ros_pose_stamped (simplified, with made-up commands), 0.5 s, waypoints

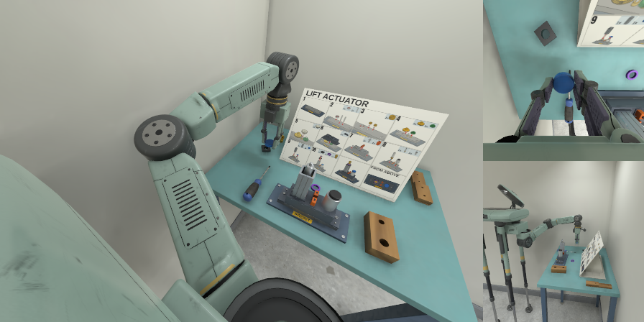R 708 223 125, 1 1 -100, 1 -100 -1, 36. Base. Camera 226 45 484, 62 40 -68, 54 -84 0
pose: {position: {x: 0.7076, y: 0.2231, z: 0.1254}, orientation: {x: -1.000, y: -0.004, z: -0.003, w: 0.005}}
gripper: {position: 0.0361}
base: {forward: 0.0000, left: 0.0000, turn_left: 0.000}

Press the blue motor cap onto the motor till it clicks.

pose: {position: {x: 0.6221, y: 0.0506, z: 0.1954}, orientation: {x: -1.000, y: -0.004, z: 0.001, w: 0.001}}
gripper: {position: 0.0002}
base: {forward: -0.0001, left: -0.0002, turn_left: 0.000}
